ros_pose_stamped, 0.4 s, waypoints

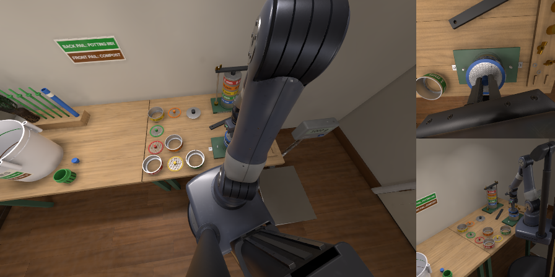R 294 -140 936, 1 0 -100, -1 -100 0, 14. Base. Head -23 61. Camera 1 128 1555, 45 -19 -87, -38 -92 0
pose: {position: {x: 0.2939, y: -0.1395, z: 0.9358}, orientation: {x: -1.000, y: 0.006, z: -0.005, w: 0.002}}
gripper: {position: 0.0145}
base: {forward: 0.0000, left: 0.0000, turn_left: 0.000}
head: {pan: -0.394, tilt: 1.059}

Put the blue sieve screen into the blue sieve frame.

pose: {position: {x: 0.2857, y: -0.1400, z: 0.9311}, orientation: {x: -1.000, y: 0.006, z: -0.002, w: 0.001}}
gripper: {position: 0.0078}
base: {forward: 0.0000, left: -0.0001, turn_left: 0.000}
